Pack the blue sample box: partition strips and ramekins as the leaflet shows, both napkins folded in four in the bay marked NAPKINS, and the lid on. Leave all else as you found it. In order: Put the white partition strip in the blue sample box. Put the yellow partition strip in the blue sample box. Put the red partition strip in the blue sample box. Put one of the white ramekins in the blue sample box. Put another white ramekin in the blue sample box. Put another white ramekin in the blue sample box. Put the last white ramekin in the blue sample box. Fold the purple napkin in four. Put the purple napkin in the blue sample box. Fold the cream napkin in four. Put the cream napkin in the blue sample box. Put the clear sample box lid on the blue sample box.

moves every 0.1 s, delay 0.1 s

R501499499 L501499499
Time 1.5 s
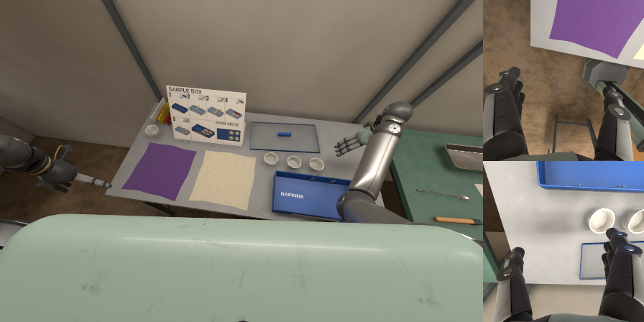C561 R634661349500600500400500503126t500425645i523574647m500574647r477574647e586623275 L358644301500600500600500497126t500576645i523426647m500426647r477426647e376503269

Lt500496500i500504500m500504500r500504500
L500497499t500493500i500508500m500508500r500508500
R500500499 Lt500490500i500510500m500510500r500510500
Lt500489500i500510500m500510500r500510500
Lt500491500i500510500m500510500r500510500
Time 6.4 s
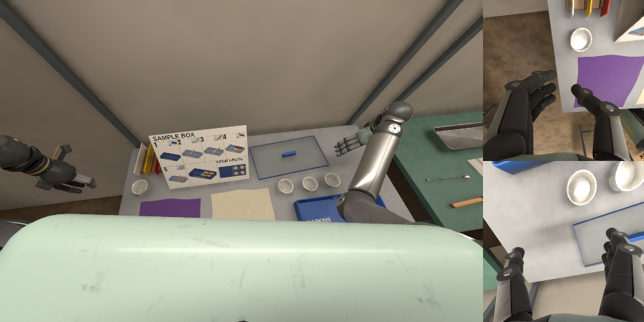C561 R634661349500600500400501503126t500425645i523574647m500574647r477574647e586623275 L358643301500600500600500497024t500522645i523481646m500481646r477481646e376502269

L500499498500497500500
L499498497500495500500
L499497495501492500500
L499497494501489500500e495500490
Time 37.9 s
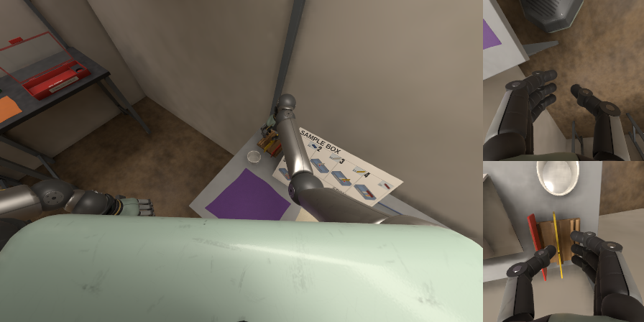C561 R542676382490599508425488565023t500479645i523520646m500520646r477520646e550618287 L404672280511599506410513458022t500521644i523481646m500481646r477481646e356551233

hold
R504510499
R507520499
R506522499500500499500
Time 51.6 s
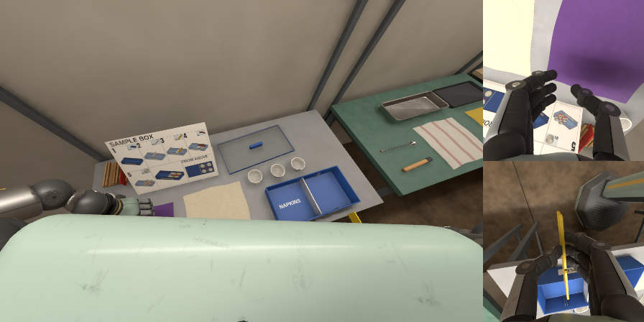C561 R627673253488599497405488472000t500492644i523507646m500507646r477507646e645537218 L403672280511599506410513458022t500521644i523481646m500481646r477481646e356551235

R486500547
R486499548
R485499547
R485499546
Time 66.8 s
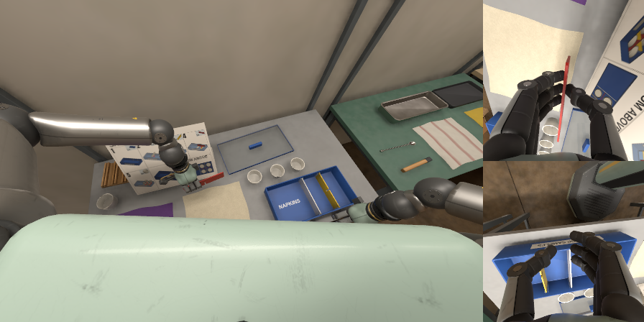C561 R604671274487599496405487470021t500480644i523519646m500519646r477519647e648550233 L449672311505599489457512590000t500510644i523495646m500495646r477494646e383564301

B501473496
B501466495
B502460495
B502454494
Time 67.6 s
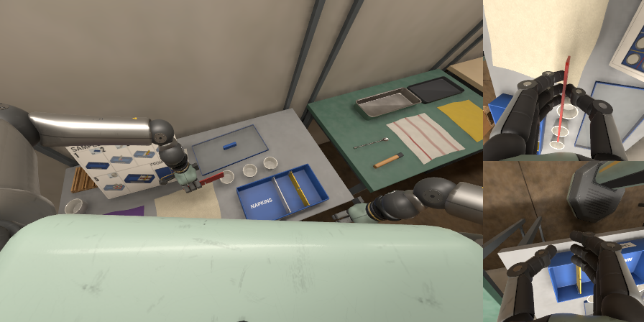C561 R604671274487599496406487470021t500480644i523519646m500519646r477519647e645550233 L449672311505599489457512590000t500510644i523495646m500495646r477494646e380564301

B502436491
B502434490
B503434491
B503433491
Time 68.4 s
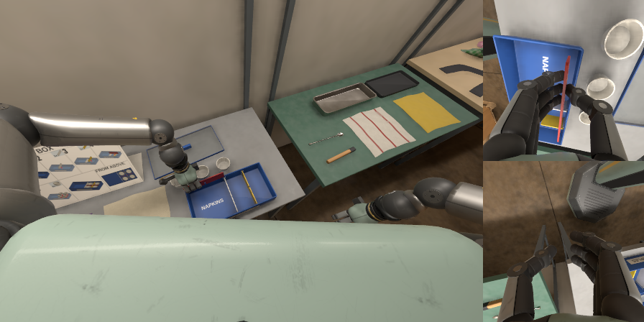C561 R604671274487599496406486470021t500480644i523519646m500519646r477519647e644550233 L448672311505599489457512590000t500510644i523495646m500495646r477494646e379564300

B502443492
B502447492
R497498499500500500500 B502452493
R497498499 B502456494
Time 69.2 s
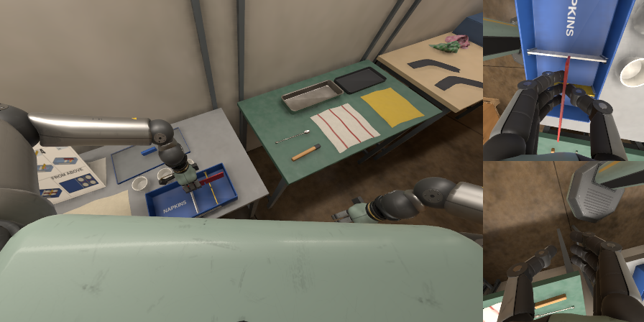C561 R603672274487599496406486470021t500480644i523519646m500519646r477519647e645550233 L448672311505599489457512590000t500510644i523495646m500495646r477494646e380564301

B501487499
hold
hold
hold
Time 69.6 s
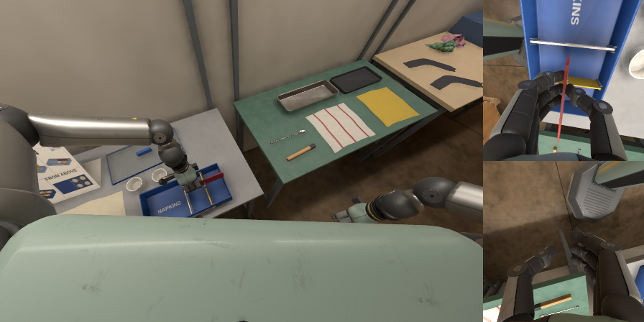C561 R603672274486599496406486470021t500480644i523519646m500519646r477519647e646550233 L447672311505599489457512590000t500510644i523495646m500495646r477494646e382564301

hold
L501499499
hold
hold
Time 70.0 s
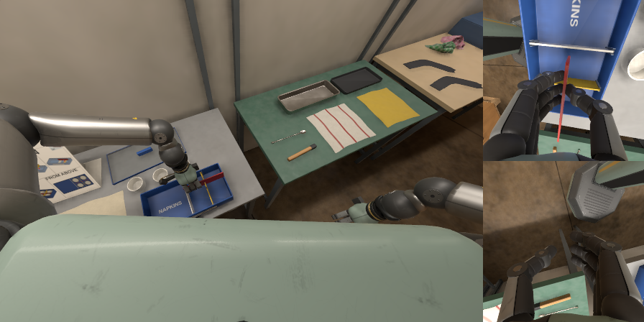C561 R604671274487599496406486470021t500480644i523519646m500519646r477519647e648550233 L448672311505599489457512590000t500510644i523495646m500495646r477494646e383564301

hold
hold
L497507499
L496513498
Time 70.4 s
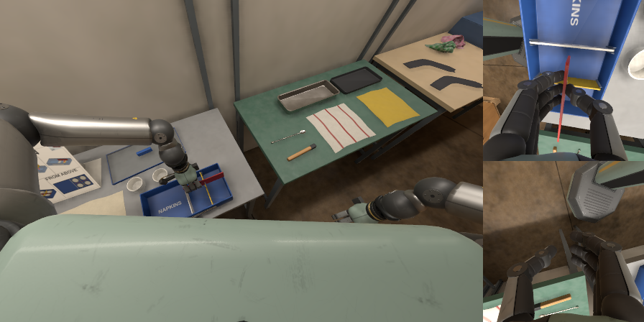C561 R604671274487599496406486470021t500480644i523519646m500519646r477519647e647550233 L448672311505599489457512590000t500510644i523495646m500495646r477494646e383564301

L495515498500499500500
L496514499
L497514498
L498515498
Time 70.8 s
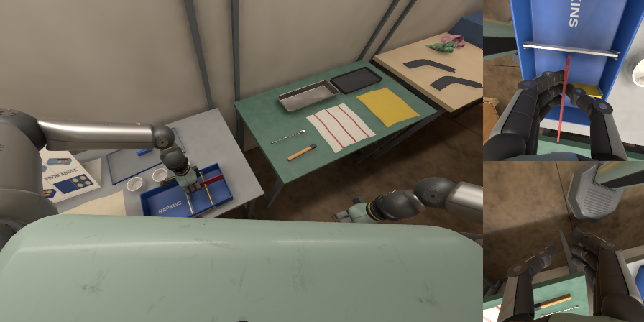C561 R604671274487599496406486470021t500480644i523519646m500519646r477519647e647550233 L447679311505599489457512589000t500510644i523495646m500495646r477494646e383567300

L499517499
L500517499
L500515499
L499512499
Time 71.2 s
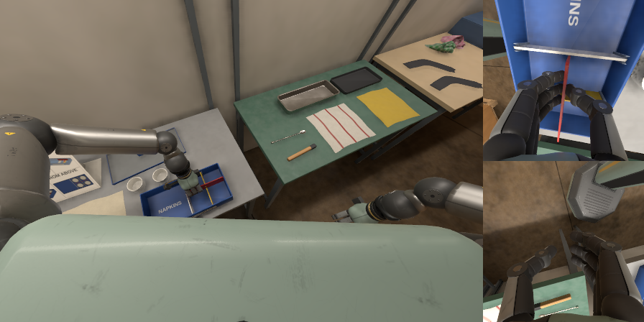C561 R604671274487599496406486470021t500480644i523519646m500519646r477519647e647550233 L447686311505599489457512589000t500510644i523495646m500495646r477494646e385572301

L499509500
L500507499
L500509499
L499512499
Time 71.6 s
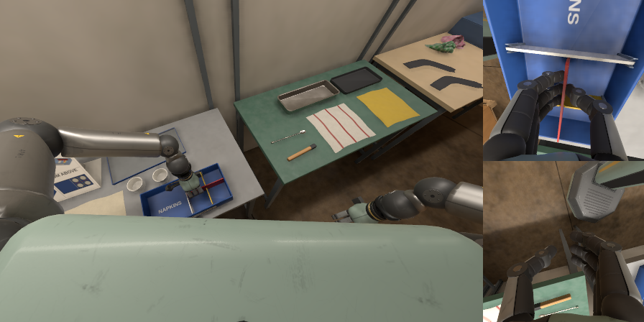C561 R604671274487599496406486470021t500480644i523519646m500519646r477519647e647550233 L447691311505599489457512589000t500510644i523495646m500495646r477494646e386574301

L499512499
L499510499
L500506499
hold
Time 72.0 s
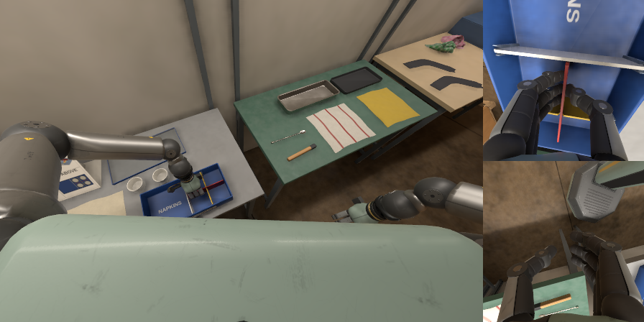C561 R604671274487599496406486470021t500480644i523519646m500519646r477519647e647550233 L447695311505599489457512589000t500510644i523495646m500495646r477494646e387577301

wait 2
Lt500485493i500509496m500510495r500509496
Lt500501500i500501500m500501500r500501500
Li500499500m500499500r500499500
hold
Lt500500499i500499500m500499500r500499500
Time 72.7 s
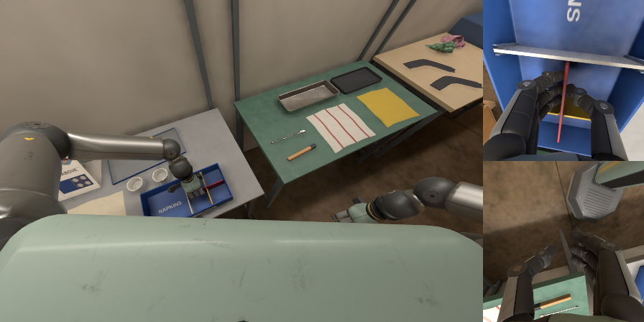C561 R604671274487599496406486470021t500480644i523519646m500519646r477519647e647550233 L447695311505599489457512589001t500512644i523493646m500493646r477493646e387577301

Lt500501500i500499500m500499500r500499500
L499500499t500505500i500495500m500495500r500495500
Lt500510501i500488500m500489500r500489500
Lt500510501
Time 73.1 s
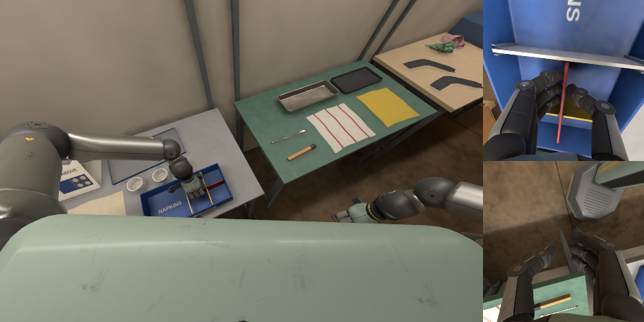C561 R604671274487599496406486470021t500480644i523519646m500519646r477519647e647550233 L447696311505599489457512589007t500514644i523490646m500490646r477490646e387577301

Lt500506500i500493500
Lt500501500
hold
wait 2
L499488499e498491502
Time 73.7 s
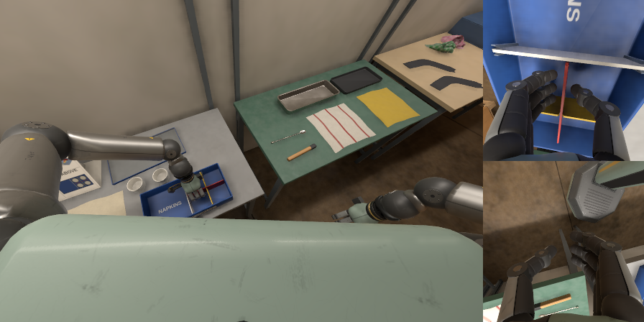C561 R604671274487599496406486470021t500480644i523519646m500519646r477519647e647550233 L447696311505599489457512589022t500521645i523481646m500481647r477481646e387577301

L499475499
L498463500
L493459501500498500500t500502500i500497500m500497500r500498500
L477468508500490501500t500504500i500496500m500496500r500496500
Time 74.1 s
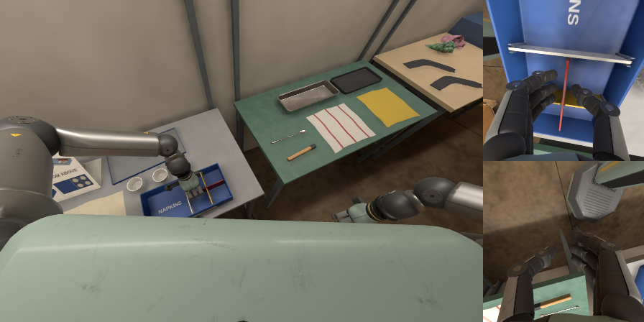C561 R604672274487599496406486470021t500480644i523519646m500519646r477519647e647550233 L446686311505599489457512589022t500521645i523481646m500481647r477481646e385572300

L460484515501480502500i500496500
L450498519501475502500
L447504521502474502500m500499500e481492478
L447507520502475503500
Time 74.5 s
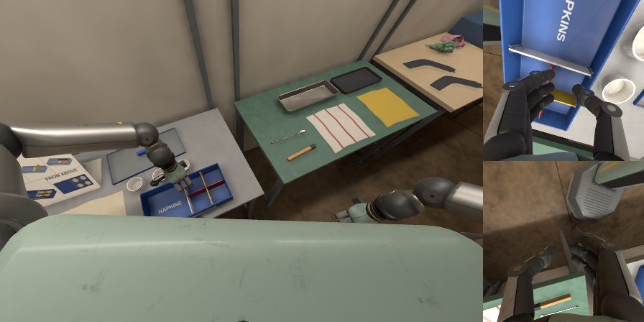C561 R604672274487599496406486470021t500480644i523519646m500519646r477519647e647550233 L432678317505600492435510576029t500524645i523477646m500478647r477477646e375565292

L449506520502475503500
L448506520502474503500
L448506521502474502500
L450506520502475502500
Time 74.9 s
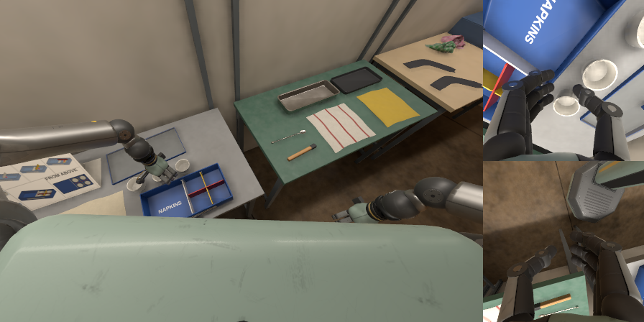C561 R604671274487599496406486470021t500480644i523519646m500519646r477519647e647550233 L409681326503600496411505546029t500524645i523477646m500477647r477477646e369563284

L453506518502477503500
L463505513502482502500
L476502509501488502500
L489500504
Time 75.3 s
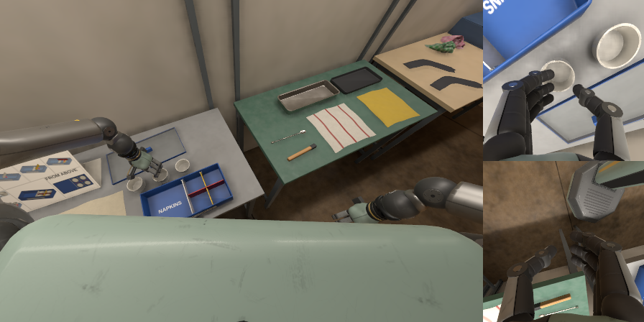C561 R604671274487599496406486470021t500480644i523519646m500519646r477519647e648550233 L390684334501600500401501514030t500524645i523477646m500477647r477477646e368564281

hold
L500499499501500500500
hold
L500500498500500500500
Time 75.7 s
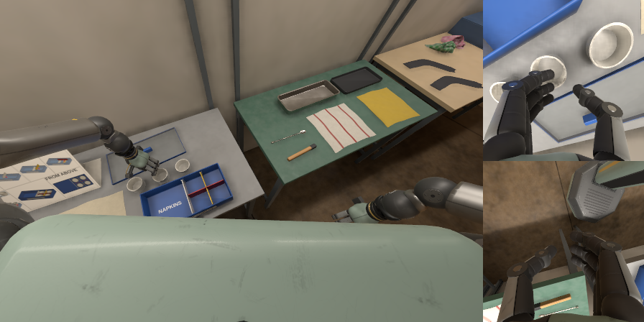C561 R604671274487599496406486470021t500480644i523519646m500519646r477519647e647550233 L387684336500600500400500509030t500524645i523477646m500477647r477477646e368564281

L501501498e502497504
L502508497
L503515497
L502517496
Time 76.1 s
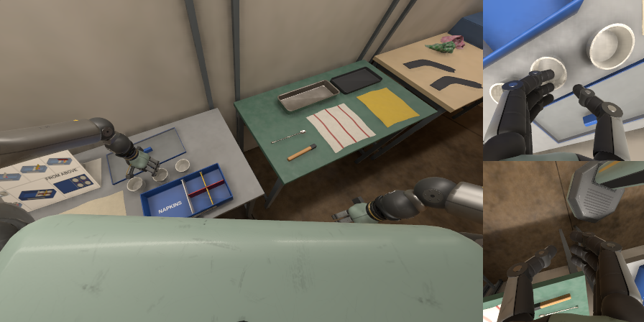C561 R604671274487599496406486470021t500480644i523519646m500519646r477519647e648550233 L388685335500600500400500509030t500524645i523477646m500477647r477477646e368564282

L501515498
L501513498
L500513498
L500512499
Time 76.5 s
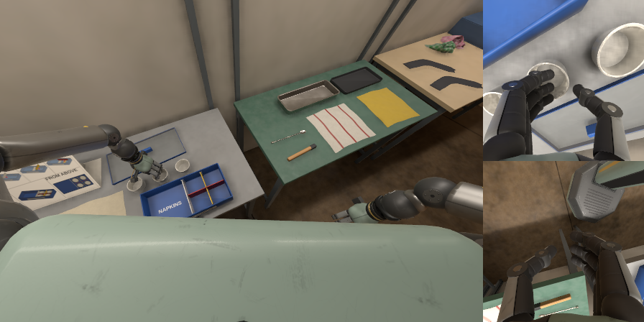C561 R604671274487599496406486470021t500480644i523519646m500519646r477519647e648550233 L388693334500600500400500509030t500524645i523477646m500477647r477477646e370568284

L500511499
L500506499
hold
hold
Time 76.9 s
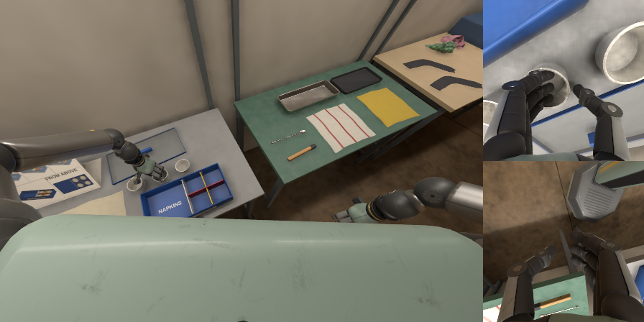C561 R604671274487599496406486470021t500480644i523519646m500519646r477519647e648550233 L388697334500600500400500509030t500524645i523477646m500477647r477477646e372570285

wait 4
L501499499
hold
hold
hold
Lt500497500i500503500m500504500r500503500
Lt500496500i500505500m500505500r500504500
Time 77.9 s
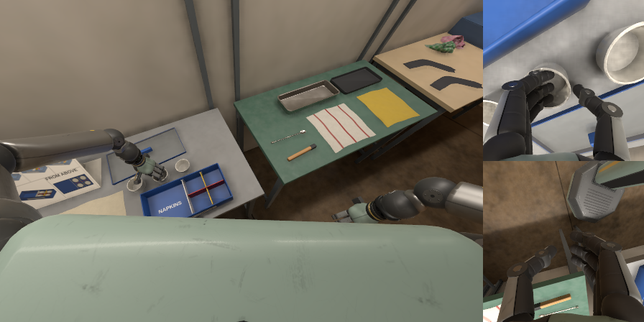C561 R604671274487599496406486470021t500480644i523519646m500519646r477519647e648550233 L388697334500600500400500509029t500524645i523477646m500477647r477477646e372570285

Lt500496500m500505500r500504500
Lt500496500i500505500m500505500r500504500
Lt500496500i500505500m500505500r500504500
Lt500496500i500505500m500505500r500504500
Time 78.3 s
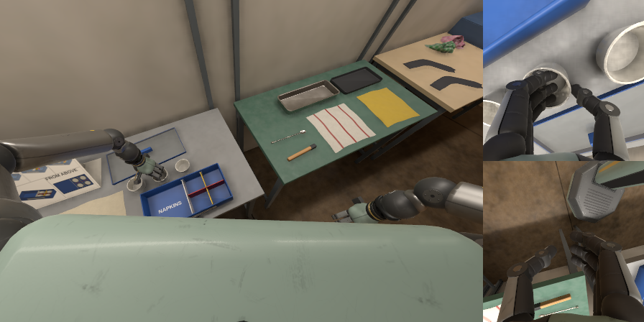C561 R604671274487599496406486470021t500480644i523519646m500519646r477519647e648550233 L388697334500600500400500509019t500520645i523482647m500483647r477482646e372570285

Lt500496500i500505500m500505500r500504500
Lt500496500i500505500m500505500r500504500
Lt500501500i500501500m500505500r500502500
Lm500505500r500499500
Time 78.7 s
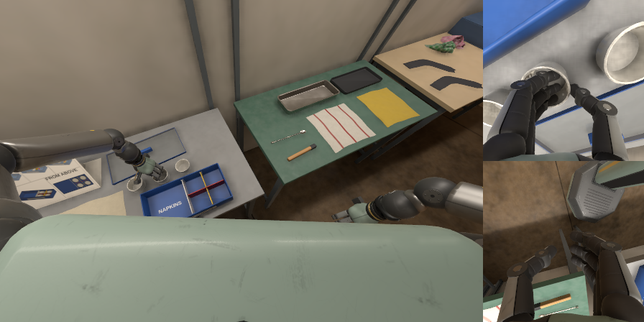C561 R604671274487599496406486470021t500480644i523519646m500519646r477519647e648550233 L388697334500600500400500509011t500517645i523486647m500489647r477485647e372570285

Lm500506500
Lt500496499i500503499m500501499r500502499
Lt500491497i500505498m500502498r500505498
Lt500487496i500508498m500503498r500507498
L500494499t500487495i500508497m500504498r500508498
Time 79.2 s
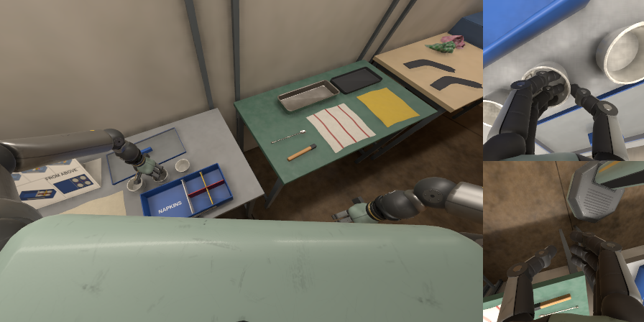C561 R604671274487599496406486470021t500480644i523519646m500519646r477519647e648550233 L388697334500600500400500509006t500517645i523487647m500494646r477485646e372570285

L500483499
L500469500i500509497r500509497
L501456500t500490496i500510496
L511455498500495500500
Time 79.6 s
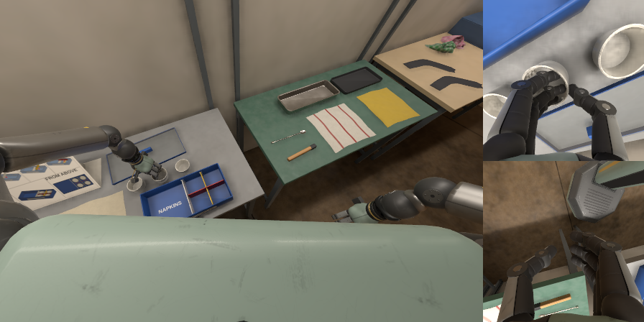C561 R604671274487599496406486470021t500480644i523519646m500519646r477519647e648550233 L388690334500600500400500509000t500514644i523487647m500497644r477485647e369567282

L527464496500486500500
L542479495499478500500e504495509
L551492495499474500500
L555499495500472500500
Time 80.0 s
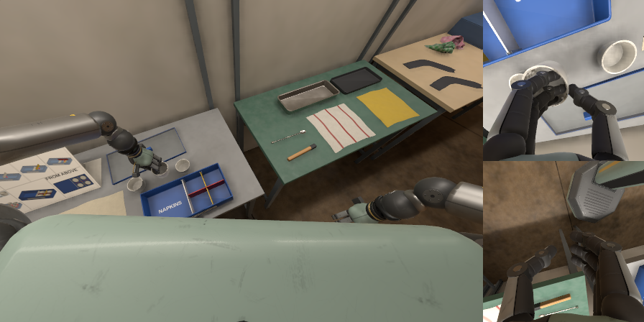C561 R604671274487599496406486470021t500480644i523519646m500519646r477519647e648550233 L399676333500600500400500491000t500515644i523487647m500497644r477485647e367562281

L555501493500471500500
L556500493499471499500
L556500493499471499500e523512527
L556500493500471499500e527512528
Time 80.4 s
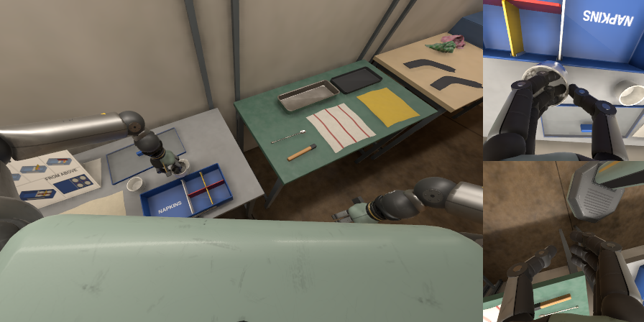C561 R604671274487599496406486470021t500480644i523519646m500519646r477519647e647550233 L423676331500600500413500451000t500515644i523487647m500497644r477485647e374566290

L556500493500470499500
L554501494500471500500
L554500494500472500500
L545500494500476499500
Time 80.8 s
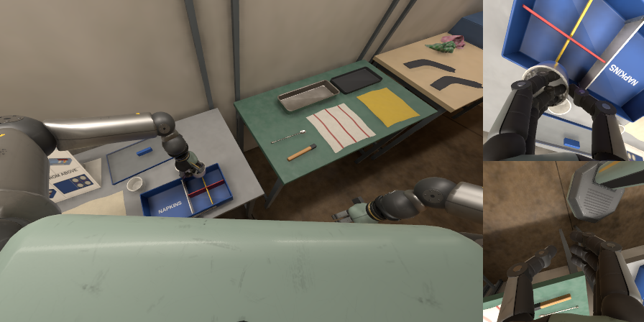C561 R604671274487599496406486470021t500480644i523519646m500519646r477519647e647550233 L447676328500600500442500419000t500515644i523487647m500497644r477485647e386573301

L530500496500483499500
L515500497500491500500
L505499499
hold
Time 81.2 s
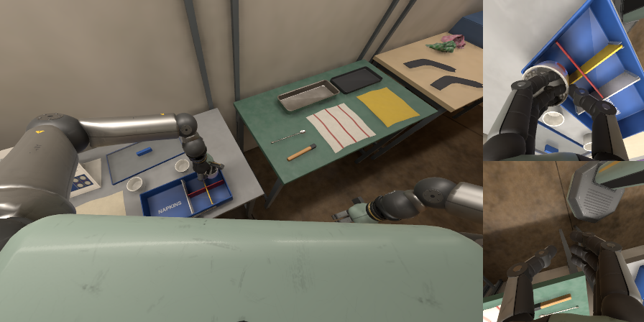C561 R604671274487599496406486470021t500480644i523519646m500519646r477519647e647550233 L461676327500600500465500406000t500515644i523487647m500497644r477485647e396578307

Lt500491497r500510496
L499499499
hold
L499501499
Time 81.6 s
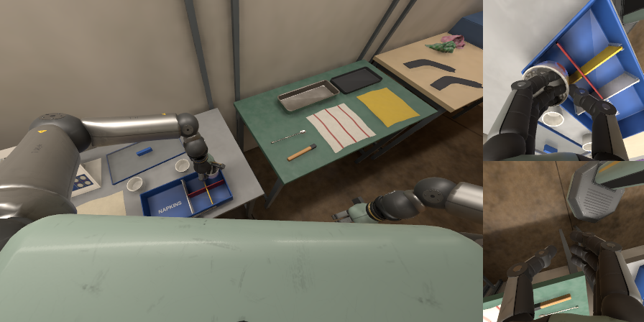C561 R604671274487599496406486470021t500480644i523519646m500519646r477519647e647550233 L462677327500600500465500406000t500515644i523487647m500497644r477485647e397578307

L498510498500499500500
L498521497500498500500e505508500
L499528498
L500530501
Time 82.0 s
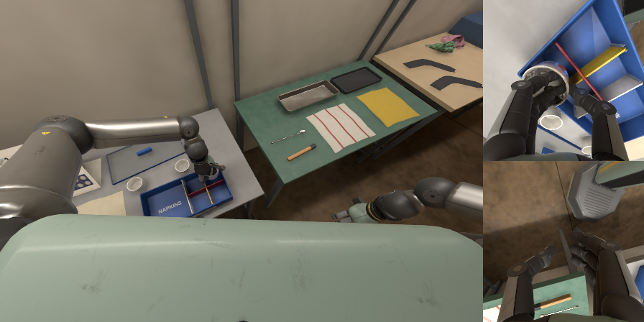C561 R604671274487599496406486470021t500480644i523519646m500519646r477519647e647550233 L461681326500600499467499406000t500515644i523487647m500497644r477486647e397580307

L500526502
L500520502
L500514500
L499509499
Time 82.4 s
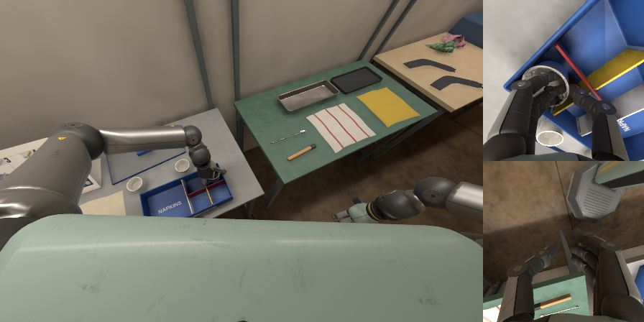C561 R604671274487599496406486470021t500480644i523519646m500519646r477519647e647550233 L462693327500600499467499406000t500515644i523487647m500497644r477486647e400585306

L499504499
L499501499
hold
hold
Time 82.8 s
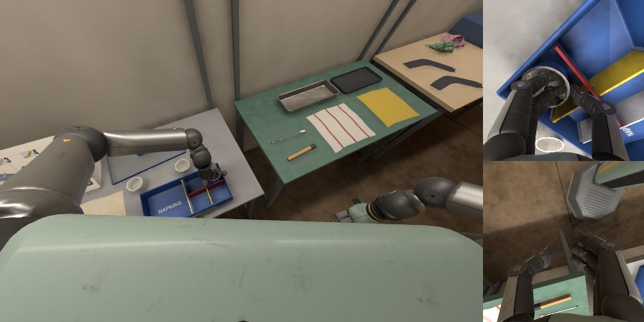C561 R604671274487599496406486470021t500480644i523519646m500519646r477519647e647550233 L462695328500600500467500406001t500516645i523487647m500497644r477486646e401587306

hold
hold
hold
L498500499
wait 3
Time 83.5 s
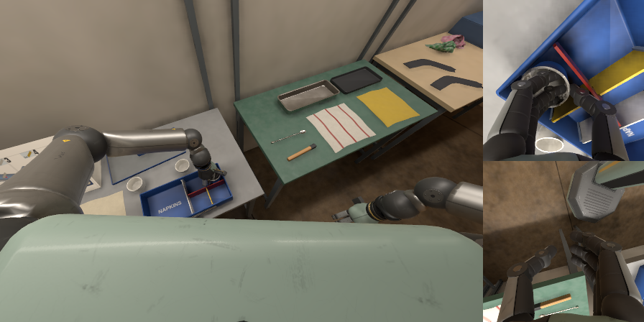C561 R604671274487599496406486470021t500480644i523519646m500519646r477519647e647550233 L462695328500600500467500406001t500516645i523488647m500497644r477486646e401587306

Lt500495498i500504499r500504499
L500500500t500499500i500501500r500501500
L500500501t500501500i500499500m500499500r500499500
L500499501
L500499501t500501500i500499500m500498501r500498500
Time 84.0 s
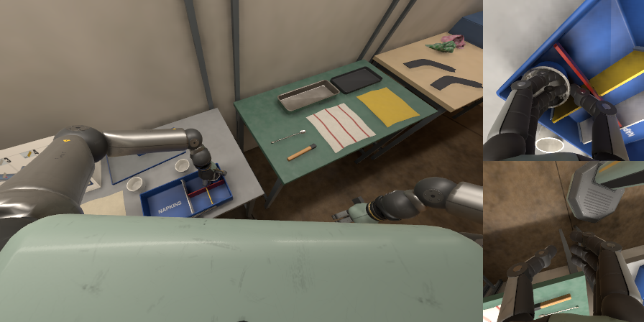C561 R604671274487599496406486470021t500480644i523519646m500519646r477519647e647550233 L462696328500600500467500406002t500517645i523487647m500498644r477486646e401587306

Li500499500m500498501
Lt500504499i500495499m500495500r500495499
Lt500504499i500494499r500495500
Li500496500r500497500
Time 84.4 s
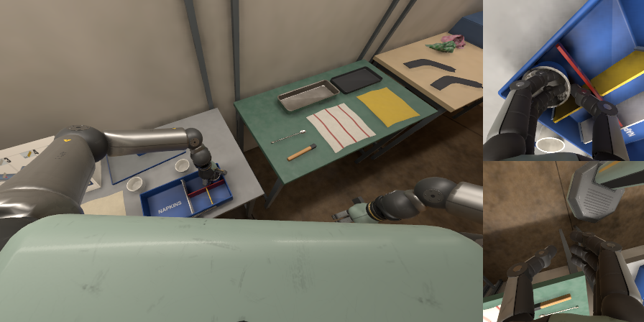C561 R604671274487599496406486470021t500480644i523519646m500519646r477519647e647550233 L462696328500600500467500406007t500519645i523485647m500495645r477483646e401587306

Lt500501500m500493501
L499498500t500499500m500490501r500501500
L499489500m500491502
L499478499
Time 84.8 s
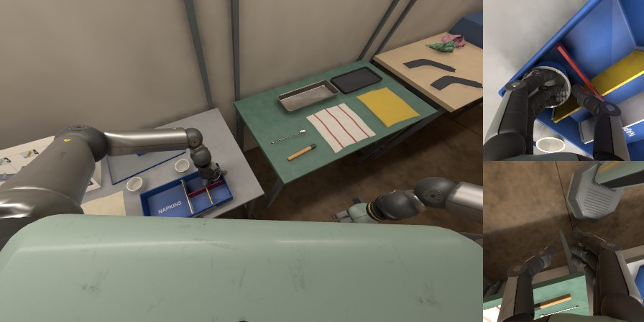C561 R604671274487599496406486470021t500480644i523519646m500519646r477519647e647550233 L462695328500600500467500406016t500522645i523481647m500488645r477481646e401586306

L497466499m500497501e493482504
L493461501500502501500t500502501i500498500m500496501r500497501e489477504
L478471507500510500500t500504500i500496500m500495500r500496500
L461486512500519500500t500504500r500496500
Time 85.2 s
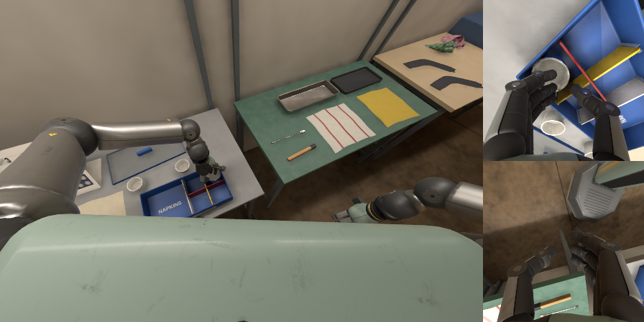C561 R604671274487599496406486470021t500480644i523519646m500519646r477519647e647550233 L461683329500600500466500406022t500521645i523480647m500481646r477481646e398580307

L451498515500523500500i500498500
L449504516500524500500
L449506517500525500500e480487487
L450506517500525500500e483489488
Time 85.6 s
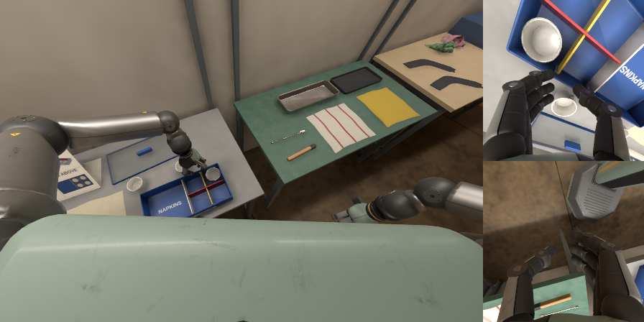C561 R604671274487599496406486470021t500480644i523519646m500519646r477519647e647550233 L442680335500600500438500421029t500525645i523477647m500478646r477477646e387574302

L451505517501524500500e486489490
L454505515501522500500
L463503512501518500500
L476503506500512500500
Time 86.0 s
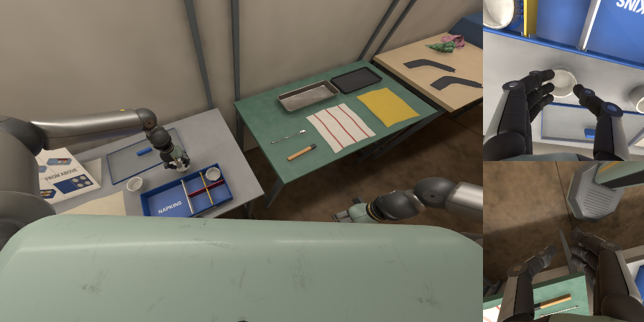C561 R604671274487599496406486470021t500480644i523519646m500519646r477519647e647550233 L421683343500600500415500448030t500525645i523477647m500477646r477477646e380569297

L488501503500506500500
hold
hold
L500499499
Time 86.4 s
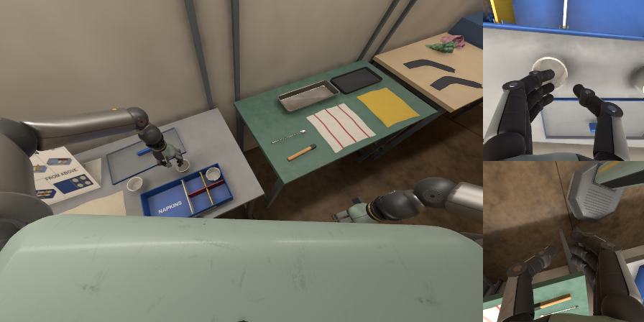C561 R604671274487599496406486470021t500480644i523519646m500519646r477519647e648550233 L415684345500600500409500458030t500525645i523477647m500477646r477477646e379568296

hold
hold
L500508499
L501517499
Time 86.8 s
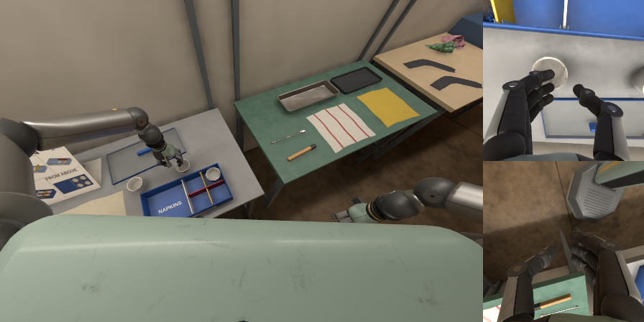C561 R604671274487599496406486470021t500480644i523519646m500519646r477519647e647550233 L415684345500600500409500458030t500525645i523477647m500477646r477477646e379568296

L501519498
L501516499
L500514499
L500513499
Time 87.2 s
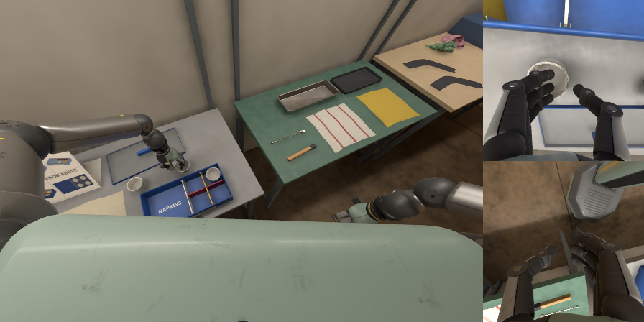C561 R604671274487599496406486470021t500480644i523519646m500519646r477519647e647550233 L415692345500600500409500458030t500525645i523477647m500477646r477477646e382572297

L500512498
L500511498
L499506499
hold
